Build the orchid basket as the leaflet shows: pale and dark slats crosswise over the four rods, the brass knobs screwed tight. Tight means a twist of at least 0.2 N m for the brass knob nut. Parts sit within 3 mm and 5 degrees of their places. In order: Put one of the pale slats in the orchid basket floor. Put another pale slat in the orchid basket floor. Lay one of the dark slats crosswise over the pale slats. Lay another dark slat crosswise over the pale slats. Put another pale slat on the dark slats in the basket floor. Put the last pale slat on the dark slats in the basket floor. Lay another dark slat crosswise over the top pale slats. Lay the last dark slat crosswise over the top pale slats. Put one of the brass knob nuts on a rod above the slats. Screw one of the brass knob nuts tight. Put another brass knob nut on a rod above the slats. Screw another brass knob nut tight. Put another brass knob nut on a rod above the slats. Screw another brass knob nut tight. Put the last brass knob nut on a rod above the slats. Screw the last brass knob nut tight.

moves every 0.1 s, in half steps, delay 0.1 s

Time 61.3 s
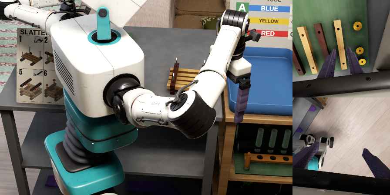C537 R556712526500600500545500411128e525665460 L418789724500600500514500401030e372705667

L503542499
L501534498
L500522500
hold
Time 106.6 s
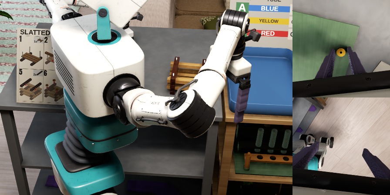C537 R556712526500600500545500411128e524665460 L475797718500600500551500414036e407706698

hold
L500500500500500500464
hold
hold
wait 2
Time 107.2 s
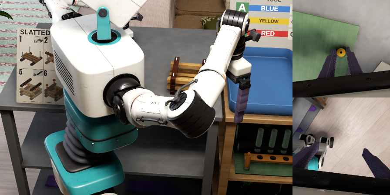C537 R556712526500600500545500411128e524665460 L475797718500600501551500414024e407706698

hold
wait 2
L500482500
L500460500500496500500
L504430499498476499500
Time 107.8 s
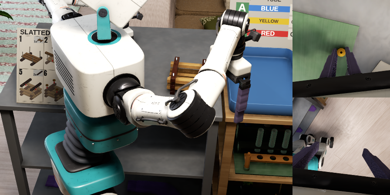C537 R556712526500600500545500411128e524665460 L475795718500600501551500414023e406706698

L512408496498454499500
L536408488499440502500
L563422480499434502500
L586450474499430502500e574498529
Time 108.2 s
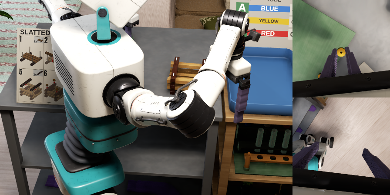C537 R555712526500600500545500411128e524665460 L481776716500600500578500437023e406705697

Re500496500 L600476471500430500500e590494528
L608494467500430500500e600496524
L608498467500430500500e600500517
L606500466500430500500e601500509
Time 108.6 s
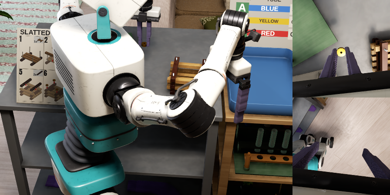C537 R556713526500600500545500411128e524665460 L502772710499600500599501485023e425704703

L608500467501430498500e602500501
L608500467501430498500e603502493
L608500467501430498500e603500486
L608500467501430498500
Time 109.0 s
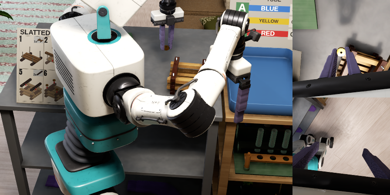C537 R556712526500600500545500411128e524664460 L526772703499600499593501537023e448704704

L608500467503430499500
L606500466503432499500
L603502468501434498500
L593506472501440498500
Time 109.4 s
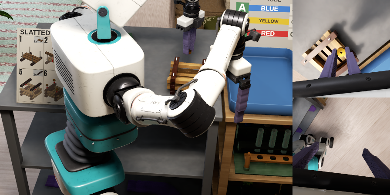C537 R556712526500600500545500411128e524664460 L549772695499600500562501578023e472704697

L576512479501450498500
L547514487501468498500
L524516494501484498500
L509510499
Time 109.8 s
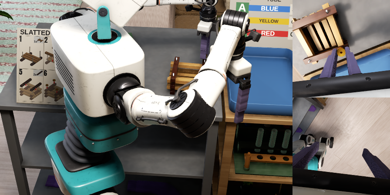C537 R556712526500600500545500411128e524664460 L563774691499600499535501594023e488706686

L502504501
hold
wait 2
L500504500
L502508501
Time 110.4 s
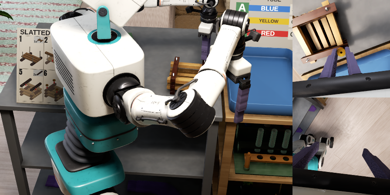C537 R556712526500600500545500411128e524664460 L564775691500600500534500594023e489706685

L502510501
L500508500
L500508500
L499508502
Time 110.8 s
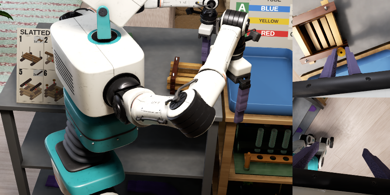C537 R556712526500600500545500411128e524664460 L564777691500600500534500594023e489707685

L500510500
L500508500
L500506500
hold
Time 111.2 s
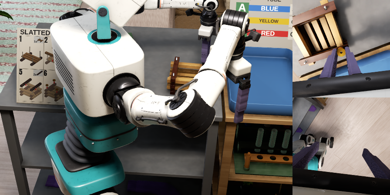C537 R556712526500600500545500411128e524664460 L564778691500600500534500594023e489708685

hold
L500504500500544500500
L500506500500588500500
L500506500501606498500
L500504500501608498500
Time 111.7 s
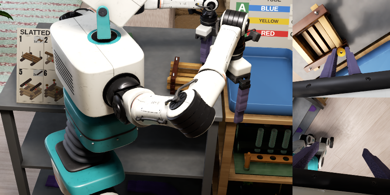C537 R556712526500600500545500411128e524664460 L564778691500600500569500573023e489708685

L500504500500608500500
L500504500500608500500
L500506500500608500500
L500506500500608500500
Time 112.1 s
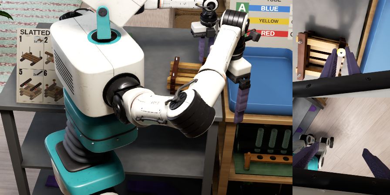C537 R556712526500600500545500411128e524665460 L564779691500600500599500511023e489708685

L500504500500608500500
L500504500501608498500
L500504500501608498500
L500504500500608500500
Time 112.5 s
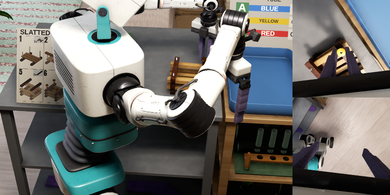C537 R556712526500600500545500411128e524665460 L564779691500600500577500436023e489708685

L500504500500608500500
L500504500500610500500
L500504500500610500500
L500504500500608500500
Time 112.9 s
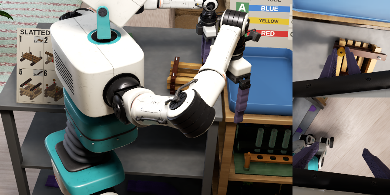C537 R556712526500600500545500411128e524664460 L564779691500600500507500400023e489708685

L500504500500608500500
L500504500500608500500
L500504500500608500500
L500504500500608500500
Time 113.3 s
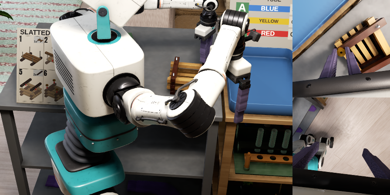C537 R556712526500600500545500411128e524664460 L564779691500600500433500426023e489708685

L500504500500608500500
L500504500500608500500
L500504500500608500500
L500506500500608500500
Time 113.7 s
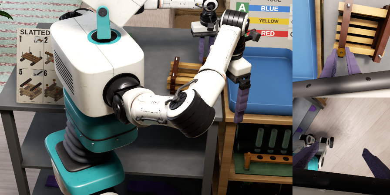C537 R556712526500600500545500411128e524664460 L564779691500600500400500497023e489708685

L500504500500608500500
L500504500500608500500
L500504500500608500500
L500506500500602500510
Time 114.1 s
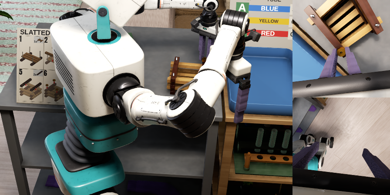C537 R556712526500600500545500411128e524664460 L564779691500600500428500570023e489708685

L500506500500564500500
hold
L500504500500504500500
L500500500500494500500
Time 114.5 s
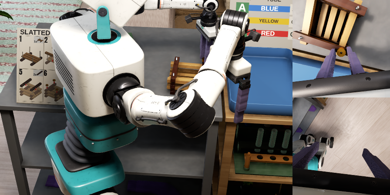C537 R556712526500600500545500411128e524665460 L564779691500600500468500595033e489708685

L500498500500456500500
L500500500500418500500
L500500500500400500500
L500500500500396500500
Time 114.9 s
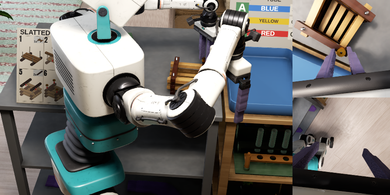C537 R556712526500600500545500411128e524664460 L564779691500600500441500580033e489708685

L500500500500396500500
L500500500500396500500e497494501
L500498500500396500500
L500498500500396500500
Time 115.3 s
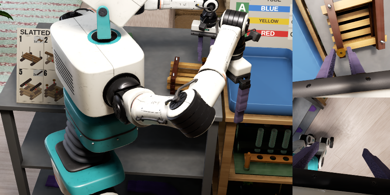C537 R556712526500600500545500411128e524665460 L564779691500600500401500515033e489708685

L500500500500396500500
L500500500500396500500
L500500500500396500500
L500500500500396500500
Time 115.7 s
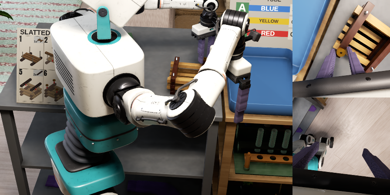C537 R556712526500600500545500411128e524665460 L564779691500600500419499441033e489708685

L500500500500396500500
L500500500500396500500
L500500500500396500500
L500500500502396501500
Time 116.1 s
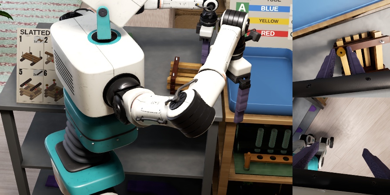C537 R556712526500600500545500411128e524665460 L564779691500600499485499401033e489708685

L500500500502396501500
L500500500500396500500
L500498500500396500500
L500500500500396500500
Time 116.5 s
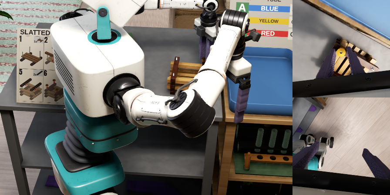C537 R556712526500600500545500411128e524665460 L564779691500600500559500419033e489708685

L500500500500396500500
L500500500500394500500
L500498500500394500500
L500500500500396500500
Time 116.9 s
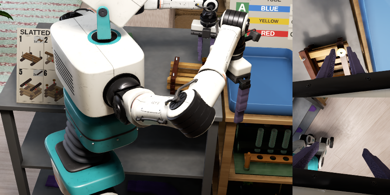C537 R556712526500600500545500411128e524665460 L564779691500600500599500485033e489708685

L500500500500396500500
L500500500500396500500
L500500500500396500500
L500500500500404500500e500494500
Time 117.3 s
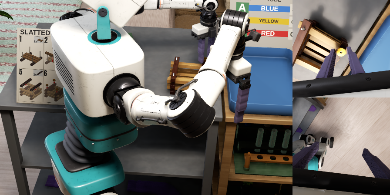C537 R556712526500600500545500411128e524665460 L564779691500600500580500559033e489708685

L500500500500440500500
L500498500500478500500
hold
L500500500500500500467
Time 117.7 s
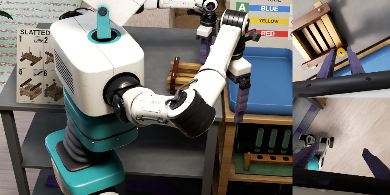C537 R556712526500600500545500411128e524664460 L564779691500600500545500589033e489708685

hold
hold
hold
hold
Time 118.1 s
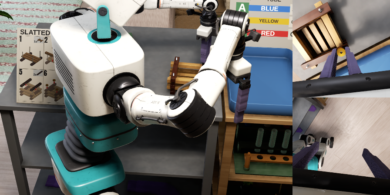C537 R556712526500600500545500411128e524664460 L564779691500600500545500589024e489708685

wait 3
L500500500500544500500
L500500500500588500500
L500500500500604500500
L500500500500604500500
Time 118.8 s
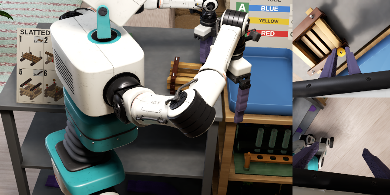C537 R556712526500600500545500411128e524664460 L564779691500600500571500571023e489708685

L500500500500604500500
L500500500500606500500
L500500500500606500500
L500500500500604500500
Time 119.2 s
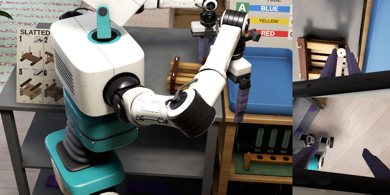C537 R556712526500600500545500411128e524664460 L564779691500600500600500499023e489708685

L500500500500604500500
L500500500500604500500
L500500500500604500500
L500500500500606500500
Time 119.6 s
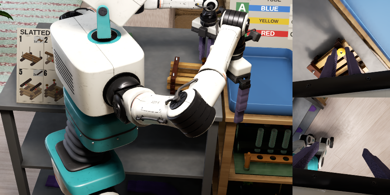C537 R556712526500600500545500411128e524664460 L564779691500600500570500429023e489708685

L500500500500606500500
L500500500500604500500
L500500500500604500500
L500500500501604498500
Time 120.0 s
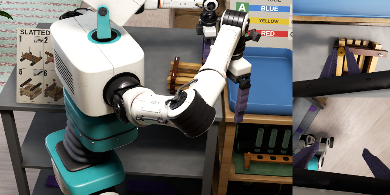C537 R556712526500600500545500411128e524664460 L564779691500600500499500400023e489708685

L500500500501604498500
L500500500500606500500
L500500500500606500500
L500500500500604500500
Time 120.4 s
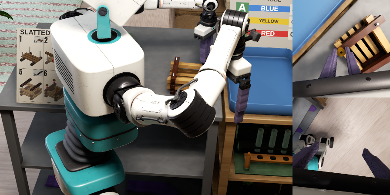C537 R556712526500600500545500411128e524664460 L564779691500600500428500430023e489708685

L500500500500604500500
L500500500500604500500
L500500500500604500500
L500500500500606500500
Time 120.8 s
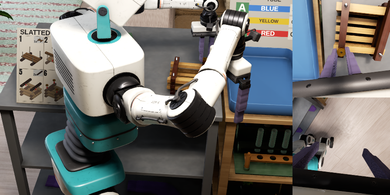C537 R556712526500600500545500411128e524664460 L564779691500600500401500511023e489708685

L500500500500606500500
L500500500500604500500
L500500500500604500500
L500500500500598500510
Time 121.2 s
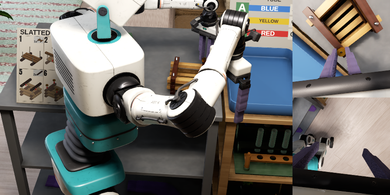C537 R556712526500600500545500411128e524664460 L564779691500600500431500572023e489708685

L500500500500562500500
hold
hold
hold
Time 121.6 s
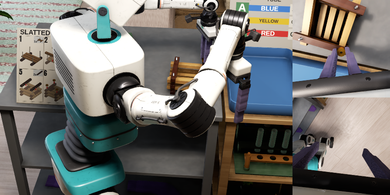C537 R556712526500600500545500411128e524664460 L564779691500600500471500596023e489708685

hold
L500500500500494500500
L500500500500456500500
L500500500500416500500
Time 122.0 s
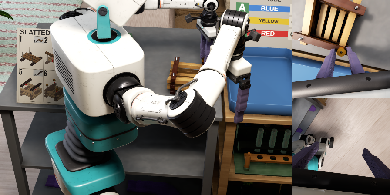C537 R556712526500600500545500411128e524664460 L564779691500600500469500595033e489708685

L500500500500400500500
L500500500500396500500
L500500500500396500500
L500500500500396500500
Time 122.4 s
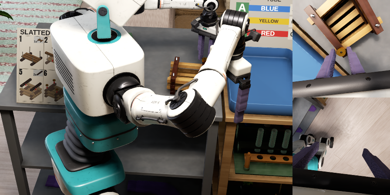C537 R556712526500600500545500411128e524664460 L564779691500600500415500553033e489708685

L500500500500396500500
L500500500500396500500
L500500500500396500500
L500500500500396500500
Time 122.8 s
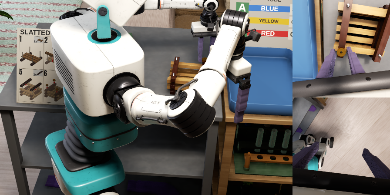C537 R556712526500600500545500411128e524664460 L564779691500600500402500478033e489708685

L500500500500396500500e495492502
L500500500500396500500
L500500500500396500500
L500500500500396500500
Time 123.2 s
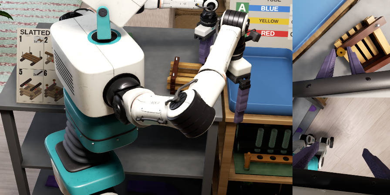C537 R556713526500600500545500411128e524665460 L564779691500600500447500415033e489707685

L500500500500396500500
L500500500500396500500
L500500500500396500500
L500500500500396500500
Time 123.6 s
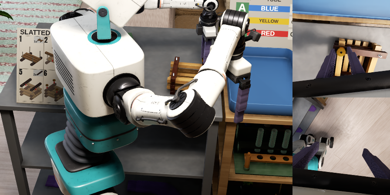C537 R556712526500600500545500411128e524665460 L564779691500600500522500402033e489707685

L500500500500396500500
L500500500502396501500
L500500500502396501500
L500500500500396500500
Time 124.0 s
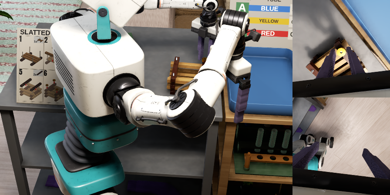C537 R556712526500600500545500411128e524665460 L564779691500600500584500446033e489708685

L499500502500396500500
L499500502500396500500
L500500500500396500500
L500500500500396500500
